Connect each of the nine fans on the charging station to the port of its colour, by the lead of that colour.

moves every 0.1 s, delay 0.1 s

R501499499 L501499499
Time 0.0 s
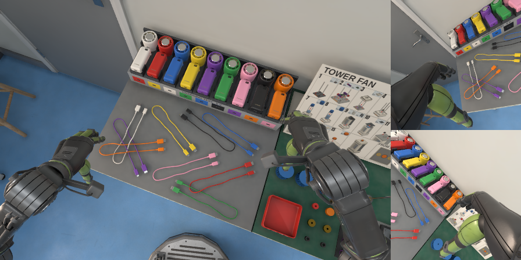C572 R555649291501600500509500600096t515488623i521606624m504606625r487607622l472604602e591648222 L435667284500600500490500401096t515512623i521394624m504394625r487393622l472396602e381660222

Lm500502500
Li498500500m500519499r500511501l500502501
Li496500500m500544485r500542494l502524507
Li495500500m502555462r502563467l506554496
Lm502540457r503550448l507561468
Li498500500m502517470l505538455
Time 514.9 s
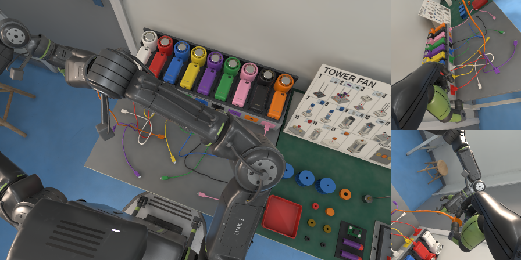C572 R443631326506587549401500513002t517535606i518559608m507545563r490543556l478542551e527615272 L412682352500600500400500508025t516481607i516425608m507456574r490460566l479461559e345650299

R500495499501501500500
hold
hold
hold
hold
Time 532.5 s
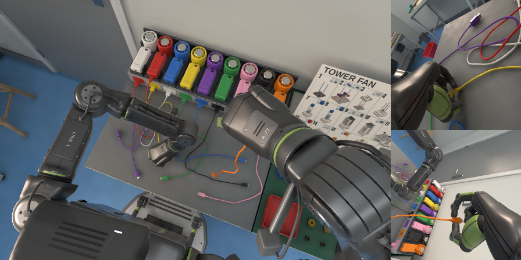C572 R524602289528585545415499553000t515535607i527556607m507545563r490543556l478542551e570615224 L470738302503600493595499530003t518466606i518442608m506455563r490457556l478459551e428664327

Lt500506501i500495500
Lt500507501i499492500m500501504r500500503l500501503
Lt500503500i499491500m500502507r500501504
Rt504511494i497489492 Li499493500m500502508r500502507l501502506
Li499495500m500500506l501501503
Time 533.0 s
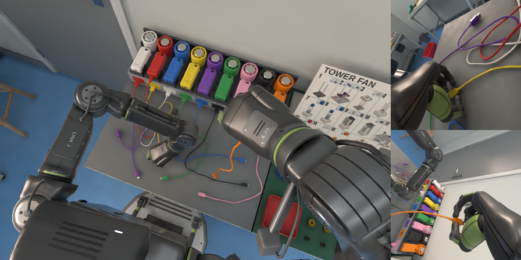C572 R524602289528585545415499553002t517535607i520558608m507545563r490543556l478542551e570615224 L470739302503600493595500530013t518473607i518433607m506457569r490459560l478460554e428664327

L501500500500498499500t500498499i500501500m500500505r500501506l501501505
Rt502513494i502489494 L502500500499496498500t500495498i501506499m500500501r500500501l500500502
L502502500t500491497i501510498m500500497r500500497l500499499
L502504500t500492497i501509497m500500497r500500497l501500497
Lt500504502i499497503m500500502r500500502l500500502
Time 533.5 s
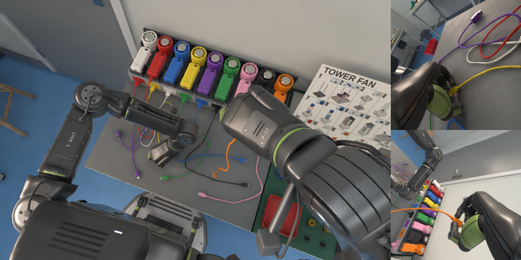C572 R524601289528585545415499553001t519535607i518558608m507545563r490543556l478542551e570615224 L471739302504600492594499534002t518465604i518439604m507457570r490459562l479460556e427665327

L500503499i499494504m500500502r500501503l500501503
Lt500504502i499498503m500500503r500500503
Lt500497499i500502501m500500499r500500499l500500499
Lt501493498i501506499m500500497r500500497l501500497
Lt501493498i501507499
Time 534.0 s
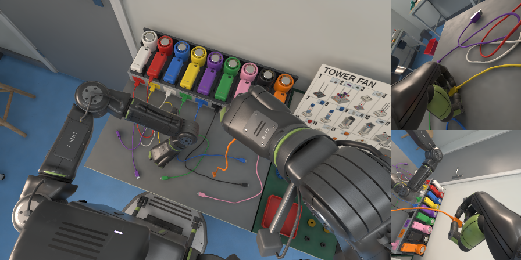C572 R524602289528585545415499553001t519535607i518558608m507545563r490543556l478542551e570615225 L471739302504600493594499533002t518466604i519440605m507457572r490460564l479461558e428665327

L500500500t501494498m500500497r500500497l501499497
L501491500m500500497r500500497
L500483500t500494497i501507498m500500497l500499498
L499480499t500493497i501508497m500500497r500500497l500500498
L499483499t500492497m500500497l500500498
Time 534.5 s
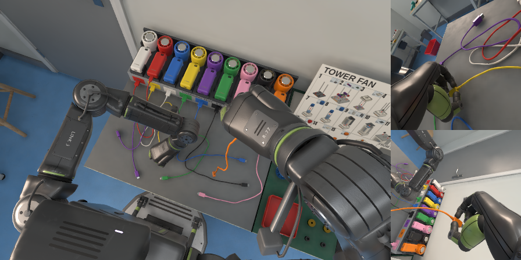C572 R524602289528585545415499553001t519535607i518558608m507545563r490543556l478542551e570615224 L472734302504600492594498533001t518466605i518441606m507457567r490460559l479460554e427662327

L499490499m500500497r500499498l500499498
Lt501491496i502508496m500499498
hold
Li502509496m500499499r499499499l500499499
hold
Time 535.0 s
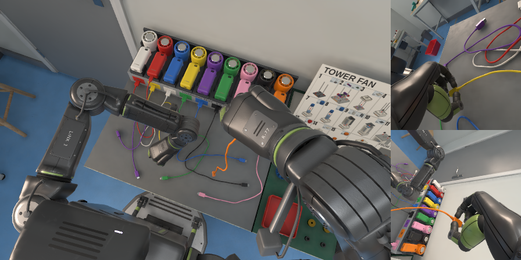C572 R524602289528585545415499553001t519535607i518558608m507545563r490543556l478542551e570615224 L472731302504600492594498533001t518465606i519441607m507456564r490459557l478459552e426661327

hold
Lm500499499r500499499
hold
L499497501500497500500t501489494i501510494r500499499e499496500
L501491502500491500500e498492500
L503484504499484500500t501488494i501511494
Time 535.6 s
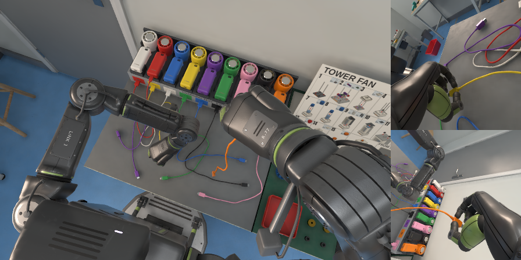C572 R524602289528585545415499553001t519535607i518558608m507545563r490543556l478542551e570615224 L472731302504600493593499537002t518465606i519442607m507455562r490458556l478458551e426660327

L505477506499477500500r500499500
Rt500512494i502488493 L505475507500472500500
L506476508500471500500e485491502
L506478511499471500500e486489501
L505481512499471500500
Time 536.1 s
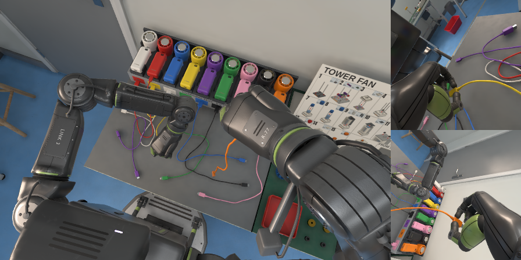C572 R524602289528585545415499553001t518535607i518558608m507545563r490543556l478542551e570615225 L475719306507600495566499576002t517465606i518442607m507455562r490457556l478458551e418655328

L504485514500471500500
L504488516500471500500
L504491517500471500500e482496501
L504492517500471499500e482496501
L504492517500471499500e481496500
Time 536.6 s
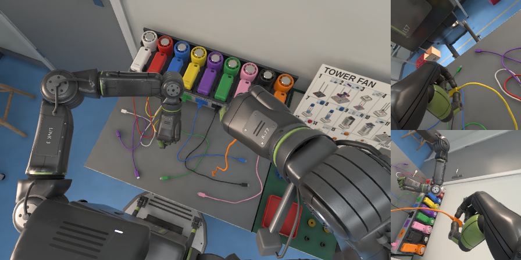C572 R524601289528585545415499553001t518535607i518558608m507545563r490543556l478542551e570614224 L478712315508600499515500599002t517465606i518442607m507455562r490457556l478458551e409653329

L504493517500471500500e482496499
L504493519500471500500e484496499
L504495520499471499500e483497499
L505498522499471498500e484500499
L505502524499471497500e485501499
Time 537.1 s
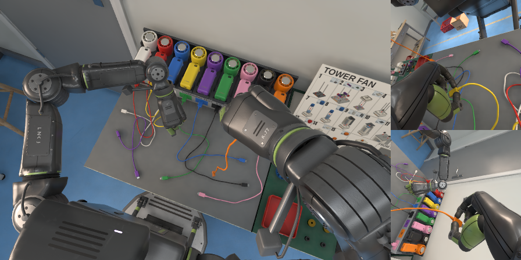C572 R524601289528585545415499553001t518535607i518558608m507545563r490543556l478542551e570615224 L481709326508600502460501592002t517465606i518442607m507455562r490457556l478458551e399651328

L505504526499471497500
L505506528499471497500
L505508528498471497500
L505508527498472496500e491502499
L505507525499475496500e492498498
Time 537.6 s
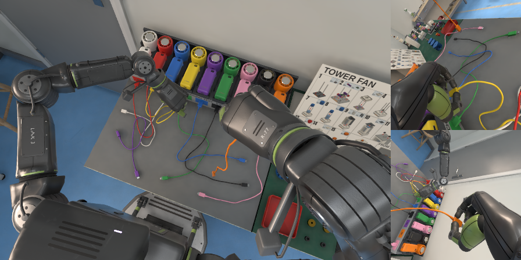C572 R524602289528585545415499553001t518536607i518558608m507545563r490543556l478542551e570615224 L484712340511599504421506560002t517465606i518442607m507455562r490457556l478458551e394653328

L503505520499480497500t502489495i503512493
L502502513500487498500
L501500505500494499500
L500499500
hold
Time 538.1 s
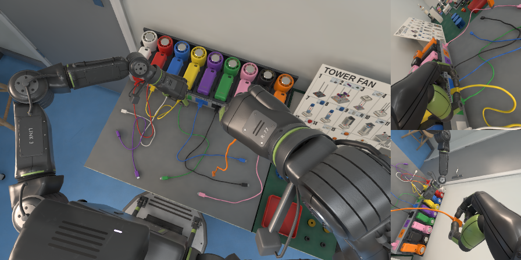C572 R524602289528585545415499553001t518536607i518558608m507545563r490543556l478542551e570615224 L487715349514599506406511532001t517466607i526443607m507455562r490457556l478458551e392653327

L499499499501500500500t503488494
hold
hold
Lt504488493i495511492
hold
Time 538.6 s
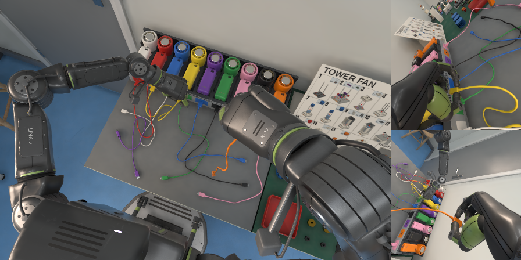C572 R524602289528585545415499553001t518536607i518558608m507545563r490543556l478542551e570615224 L486715349514599507406511532001t517465607i526443607m507455562r490457556l478458551e391652327

L500499498
hold
hold
Lt505488494i494511492
hold
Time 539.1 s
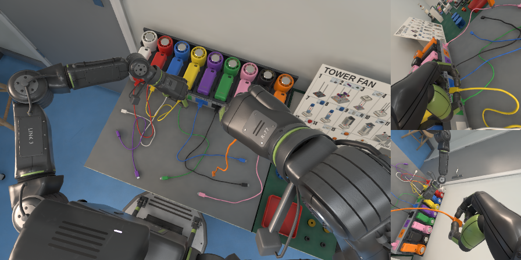C572 R524602289528585545415499553001t518536607i518558608m507545563r490543556l478542551e570615224 L487715349514599507406511532001t517465607i527444607m507455562r490457556l478458551e391652327

hold
Li499511493
hold
hold
Lt501489495i502510494
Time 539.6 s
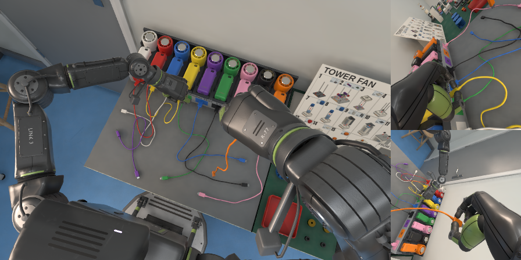C572 R524602289528585545415499553001t518536607i518558608m507545563r490543556l478542551e570615224 L487715349514599507406511532001t521465606i518443607m507455562r490457556l478458551e391652327

hold
hold
L501499503499496501500
L503498507498491502500
L504497511497487502500
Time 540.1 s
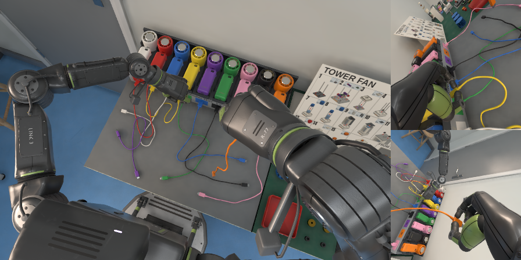C572 R524602289528585545415499553001t518536607i518558608m507545563r490543556l478542551e570615224 L487715350512599506404510528001t521465606i518443607m507455562r490457556l478458551e393651327

L504497512496485502500
L504498512498489501500e510492500
L504498511499494501500
L502499506
L500499502500499500500t499490495
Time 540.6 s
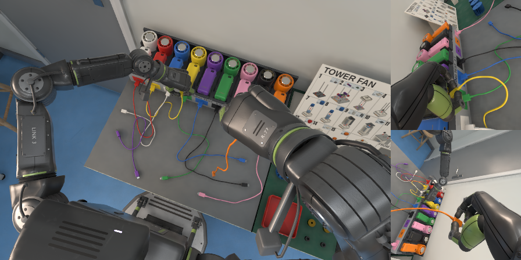C572 R524602289528585545415499553001t518536607i518558608m507545563r490543556l478542551e570615224 L489715357508600503401508509001t521465606i518443607m507455562r490457556l478458551e397648327

hold
hold
hold
hold
hold
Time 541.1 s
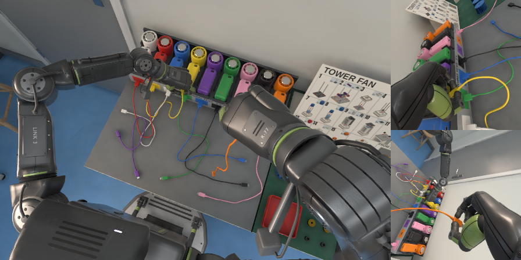C572 R524602289528585545415499553001t518536607i518558608m507545563r490543556l478542551e570615224 L489715357508600503401508508001t520465606i518443607m507455562r490457556l478458551e397648327

L500499498501505501500
L500499497502511503500
L500499497503515504500t500491496i502509494
L500500497504517505500t500492496
L500499497504515505500
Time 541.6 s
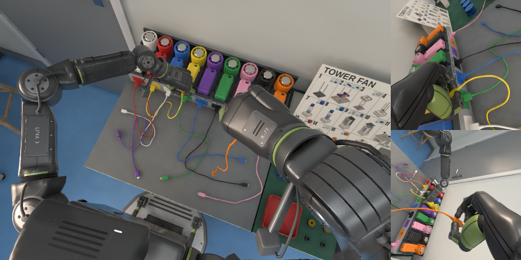C572 R524602289528585545415499553001t518536607i518558608m507545563r490543556l478542551e570615224 L489715356504600506403503526001t520465606i519442607m507455562r490457556l478458551e401651328

L500499497502511503500t500492497
L499499498501506502500i502508495
Lt499492497
hold
hold
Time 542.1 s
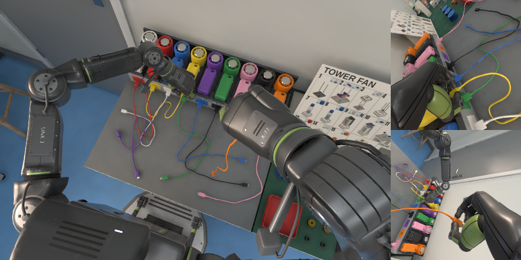C572 R524602289528585545415499553001t518536607i518558608m507545563r490543556l478542551e570615224 L489715356501600509408497539002t519465607i519443607m507455562r490457556l478458551e404652329

hold
L500499501501498497500e497499500
L501499503501496494500
L500499503
L500500502
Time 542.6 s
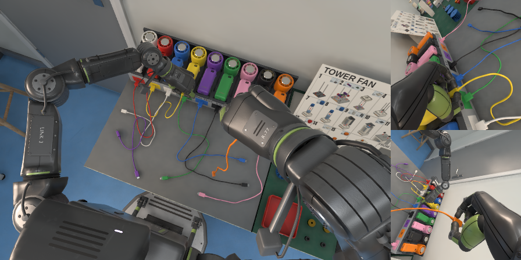C572 R524602289528585545415499553001t518536607i518558608m507545563r490543556l478542551e570615224 L490715357505599509407502536002t519465607i520443607m507455562r490457556l478458551e402652329

hold
L500499500
hold
L499499500
L500499500501500501500
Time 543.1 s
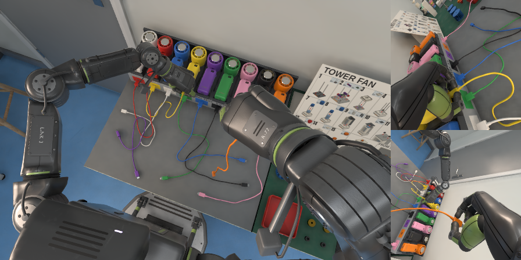C572 R524602289528585545415499553001t518536607i518558608m507545563r490543556l478542551e570615224 L490715357505599509407502536002t519465607i520443607m507455562r490457556l478458551e402652329

L500499500501500502500
L499499501500500499500
L499499501499500496500
L499499501500500499500
L500499501501500504500
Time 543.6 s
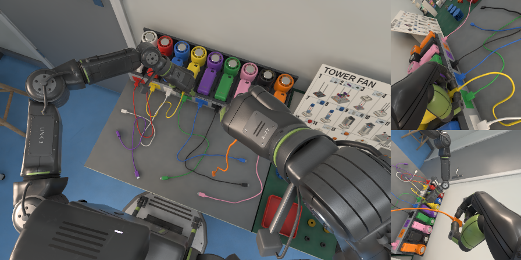C572 R524602289528585545415499553001t518536607i518558608m507545563r490543556l478542551e570615224 L491715358507599509407503536002t519465607i520443607m507455562r490457556l478458551e402653329

L500499501501499502500
L499499501500499499500
L499499501500500498500
hold
hold
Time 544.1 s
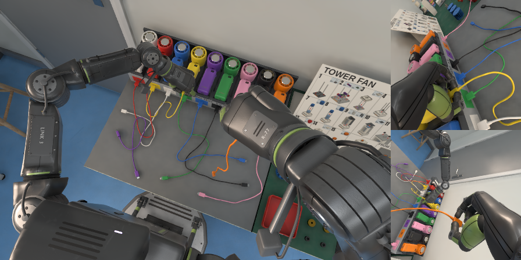C572 R524602289528585545415499553001t518536607i518558608m507545563r490543556l478542551e570615224 L491715358505599510406501535002t519466607i520443607m507455562r490457556l478458551e402653329

hold
Lt500489495i501510494
L499498502t501486493i502513492
L499498502500500502500i502513491
L499499502501500503500t500486493i503514491
